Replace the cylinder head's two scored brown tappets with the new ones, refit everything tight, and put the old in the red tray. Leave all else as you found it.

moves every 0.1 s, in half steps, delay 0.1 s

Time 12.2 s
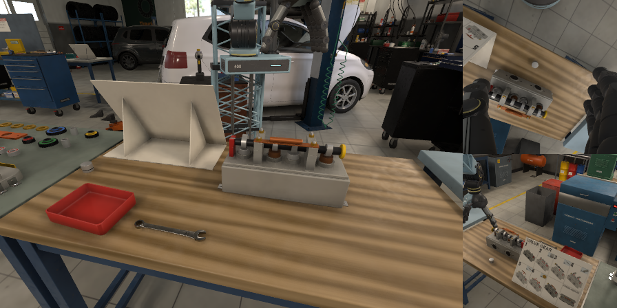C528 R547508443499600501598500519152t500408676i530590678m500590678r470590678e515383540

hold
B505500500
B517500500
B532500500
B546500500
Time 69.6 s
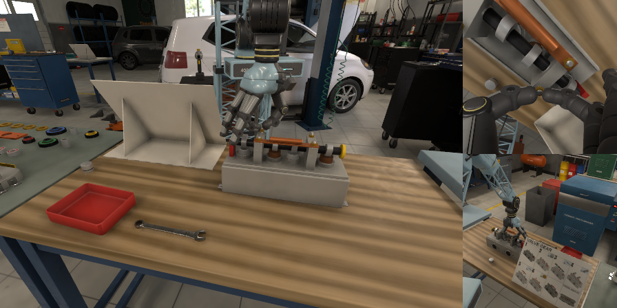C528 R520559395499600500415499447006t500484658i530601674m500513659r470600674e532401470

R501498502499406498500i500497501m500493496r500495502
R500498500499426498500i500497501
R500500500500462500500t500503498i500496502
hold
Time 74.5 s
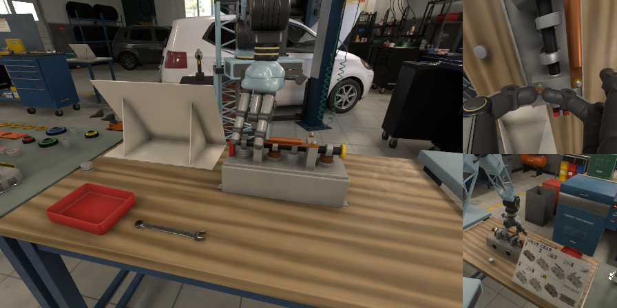C528 R520558395500600499454499411006t500484658i530599675m500513660r470606672e522400472

R500476500
R500476500
R500478500t500503498i500499501m500495497
R500484500i500497502m500494497r500500499
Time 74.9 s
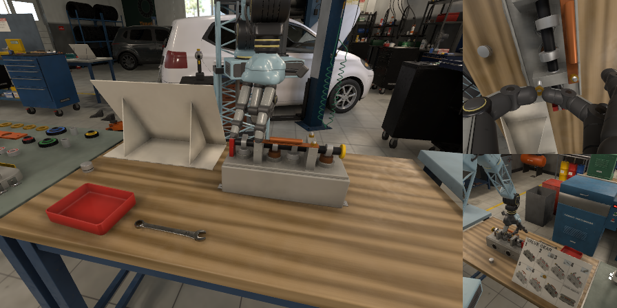C528 R520553395500600499454499411006t500484657i530601673m500513660r470609669e522398474

Ri500496502
Rt500504498i500496502r500500499
Rr500502498
Ri500498501
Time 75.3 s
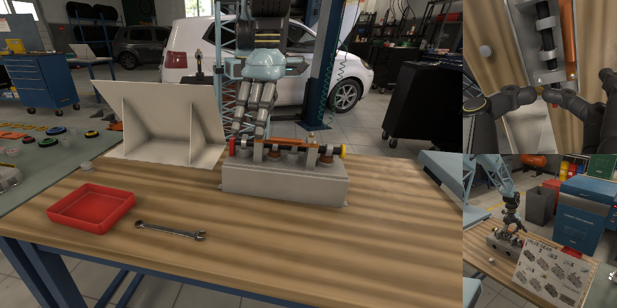C528 R520551395500600499454499411006t500484658i530598675m500513660r470605672e522397476

R497492500500502500500
R492486499500504500500
R480484498498510501500
R470492496498516501500
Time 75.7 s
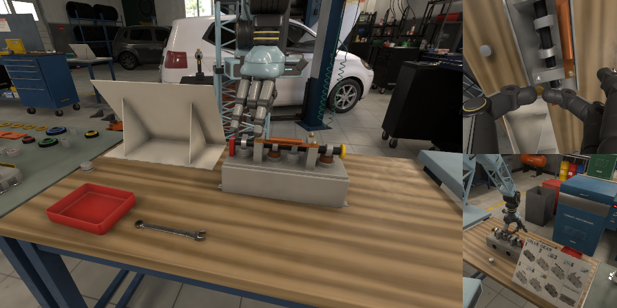C528 R519549395500600499452499412006t500484658i530596676m500513660r470602674e522397476

R457502492498522501500
R441514490498528501500
R420524487497538503500
R405532484495548504500
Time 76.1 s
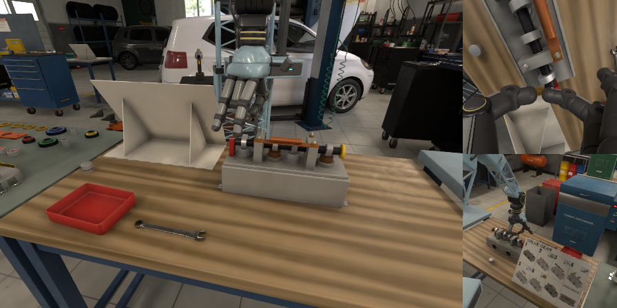C528 R511550394499600498440498420006t500484658i530596676m500513660r470602674e521397476

R395536482494552505500i500501500r500507496
R393538483495552507500
R405536484497548505500
R416532485497542505500
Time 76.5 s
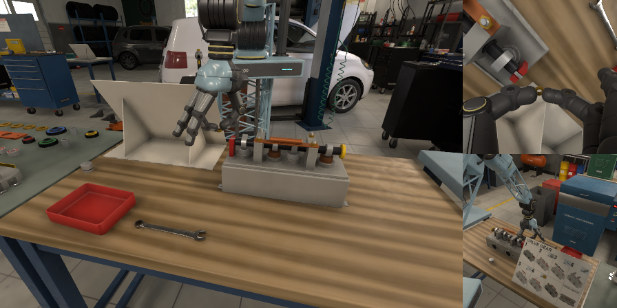C528 R487558390494600496414493449006t500484658i530597676m500513660r470606672e518403469

R427532489497536505500
R433530489498534504500
R440532488498532504500
R443534489500528506500
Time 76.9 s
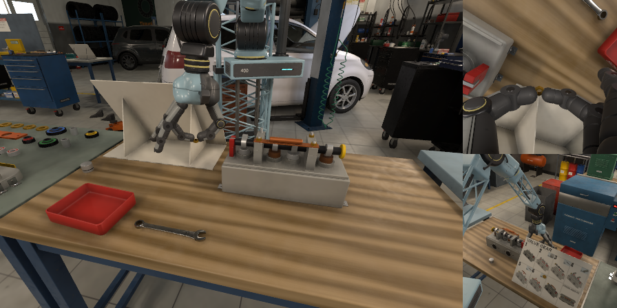C528 R473564387490600498404490474006t500484658i530597676m500513660r470607671e515410461

R448536492500524506500
R454536492498524504500
R458538494498522504500
R464540494500518503500
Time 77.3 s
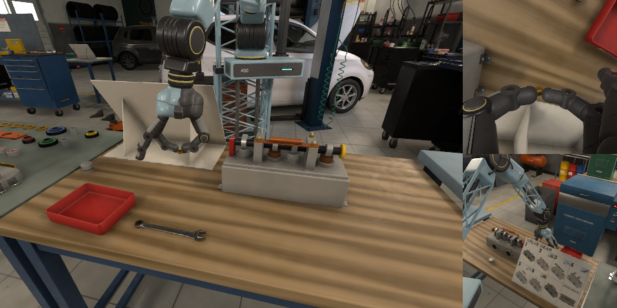C528 R462572386487599499401487492006t500484658i530597676m500513660r470607671e514417454

R469540495500516503500
R472540495498514501500
R479542497498510501500
R483544496498508501500
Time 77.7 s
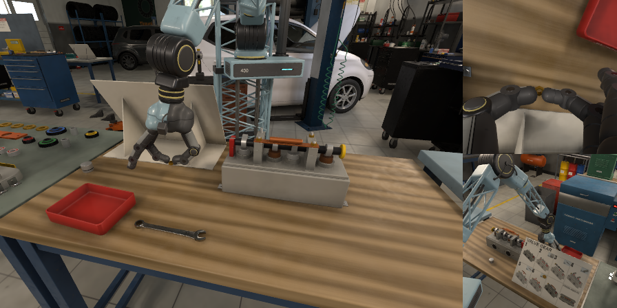C528 R456580385486599501401486503006t500484658i530597676m500513660r470607671e512425448

R487546498500506503500
R492548499
R496550501500502500500
R497548500
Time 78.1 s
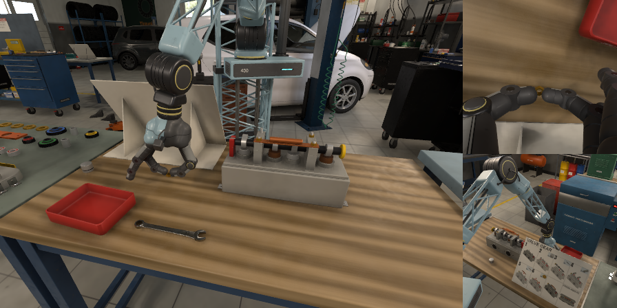C528 R454590384485599501401485506006t500484658i530597676m500513660r470607671e510432443

R500534500
R503520500
R501512502
R500510500
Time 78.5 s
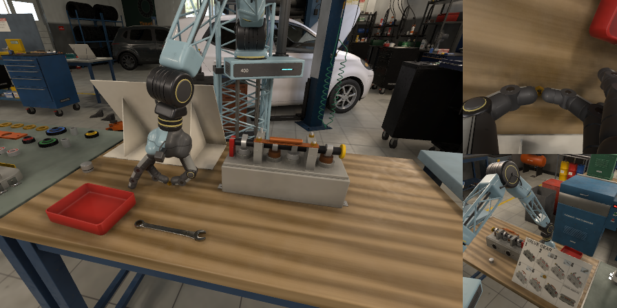C528 R453596384485599502401485507006t500484658i530597676m500513660r470607671e509437440

R500506500
hold
hold
hold
Rt500502499m500497499r500501499
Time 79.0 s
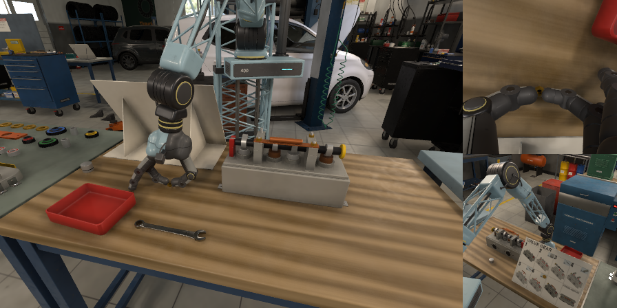C528 R453598384485599501401485507006t500484657i530597676m500513660r470607671e508438440

Rt500500501m500499500r500501500
Rt500499500m500501500r500501500
R500500500
R500492500t500498500m500502500
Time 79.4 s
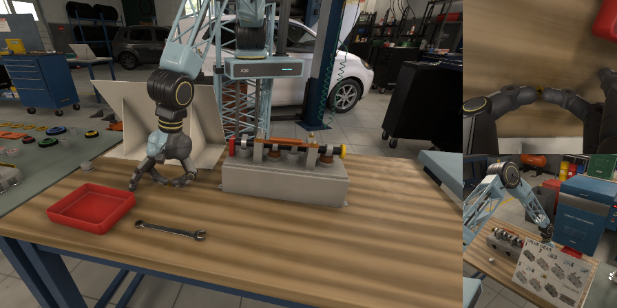C528 R453598384485599501401485507006t500484658i530597676m500513660r470607671e508438440

R500482500t500496500i500509495m500504500r500505496
R502464499t500496500i500517490m500505500r500512491
R503450500500498500500i500520488r500510493
R507444499i500516489r500515488
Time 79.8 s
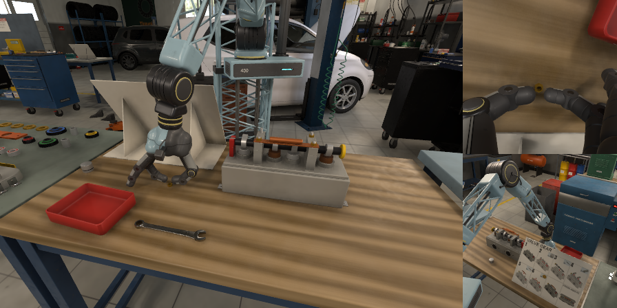C528 R454594384485599501401485507013t500481658i530605671m500517660r470609670e509436441

R511444501500496500500i500511491r500510491
R518448500500494500500i500507494
R523450499500490497500i500505496r500504496
R530452498500488497500
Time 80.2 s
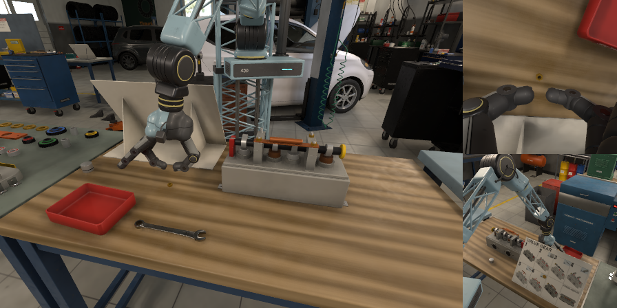C528 R456583384485599500401485504016t500479657i530622659m500519660r470621659e512427446

R536454498500486497500i500501499
R544454496500484497500r500501499
R548456498502482496500
R553458497502480496500
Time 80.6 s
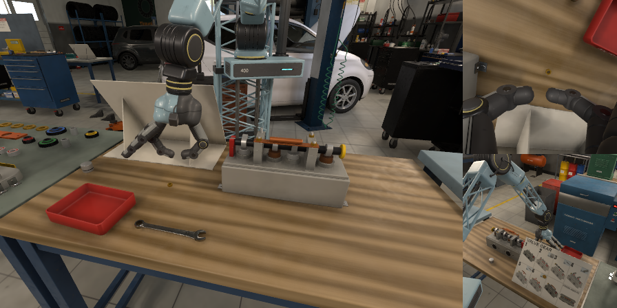C528 R462574384487599499401487496016t500479658i530624657m500519660r470624657e515420452

R560458496502478496500
R568460497502476496500
R571460497502474496500
R583460495502470496500
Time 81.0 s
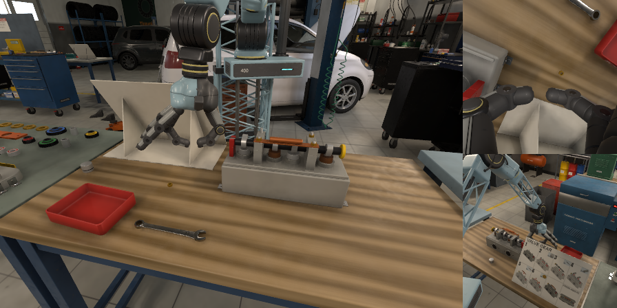C528 R475565383490599498403490479016t500479658i530625657m500519660r470624657e518413458

R595456495502466493500e512468532
R608454494503460492500e512468532
R611452494505458493500e516472531
R603458494503462495500e518478524
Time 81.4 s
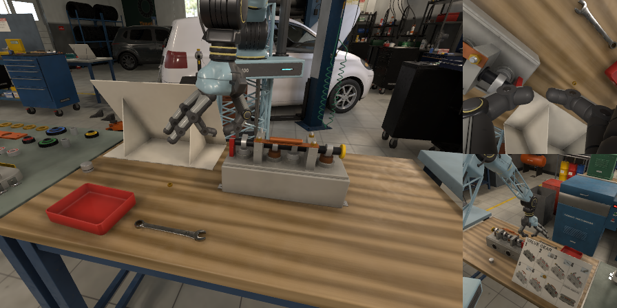C528 R494556382495600497410494456016t500479658i530625657m500519660r470624657e522406464

R585468495503468495500
R561484498503476495500
R544498496505484496500
R530510498503490497500
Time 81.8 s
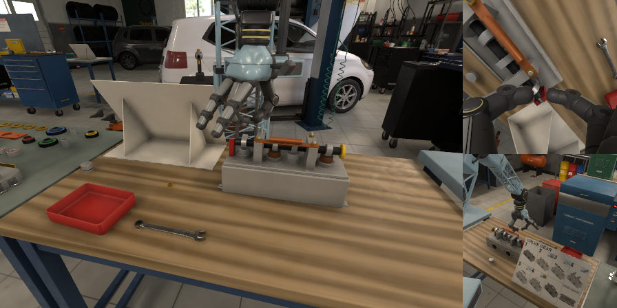C528 R512549381498600498423497436016t500479658i530625657m500519660r470624657e525403468

R517514498
R506512500499498498500
hold
hold
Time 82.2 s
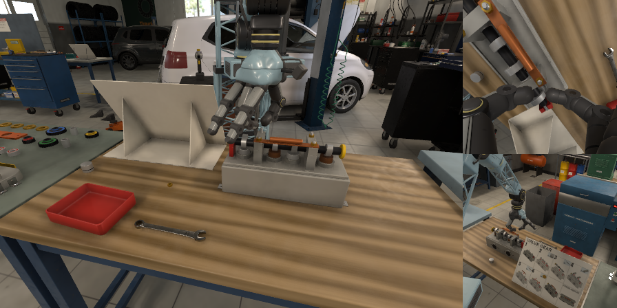C528 R516551381499600500426499432016t500479658i530625657m500519660r470624657e526404467

hold
R500512500502490499500t500501500m500499499
R498524501502482499500t500503499i500497502m500495498r500499502
R497530500t500501500i500499500m500499500r500501500
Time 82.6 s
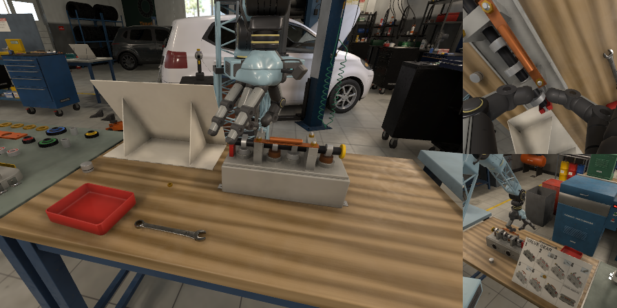C528 R517552381500600499428499431016t500479658i530625657m500519660r470624657e526404466

R497524500500496500500t500502499i500498502m500496499r500497503
R501522502t500500501i500502498m500501501r500499500
R501522502r500500499
R500514500r500502498
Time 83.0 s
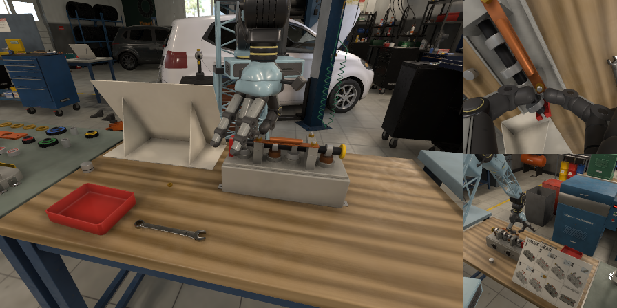C528 R516557381500600500432500426011t500481657i530623658m500515659r470623659e524407463

hold
Ri500501500
hold
Rt500502500m500499500
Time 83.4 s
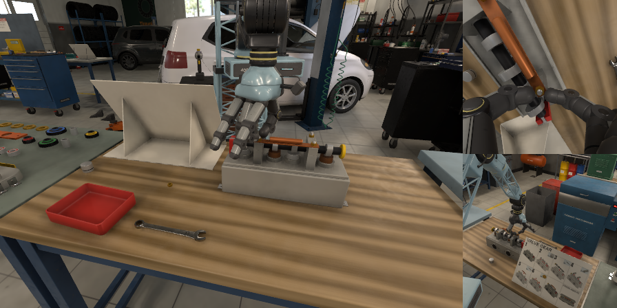C528 R516559381500600500432500426013t500481658i530625656m500517660r470625657e525408463

hold
R500500500500498500500t500504498i500498502m500495498r500498502
Rt500501500i500499500m500499500r500500501
R500500500500498500500
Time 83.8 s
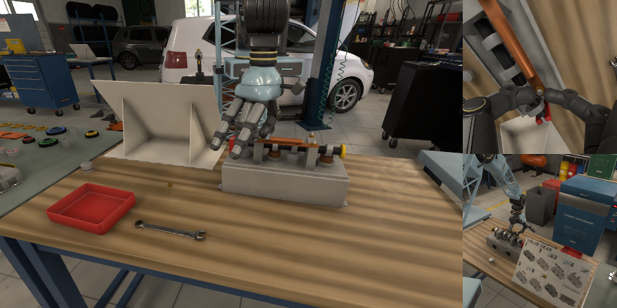C528 R516559381500600500433500426010t500482658i530625657m500515659r470624657e524408463

R500500500500494500500t500504498i500499501m500493497r500497503
R500500500500486500500t500501500i500504497m500499501r500500499
R500500500500460500500t500501500m500499500r500502498
R500498500498432501500t500504498i500500499m500494497r500499500
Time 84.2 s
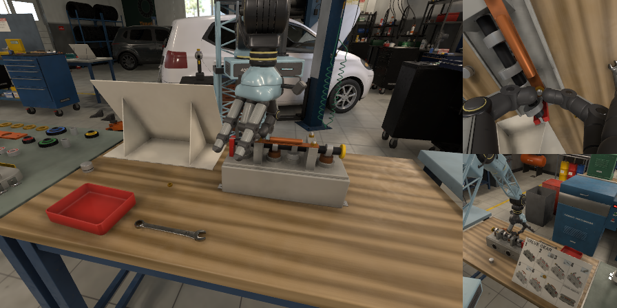C528 R516559381500600500436500423006t500484657i530621660m500513659r470622660e524408462

R500500500498418501500t500506496i500495504m500489494r500496503
R500500500500416500500i500492506m500490494r500493506
R500498500500416500500t500507497i500493505r500494504
R498498501500416500500t500506497i500496503m500490495r500496503
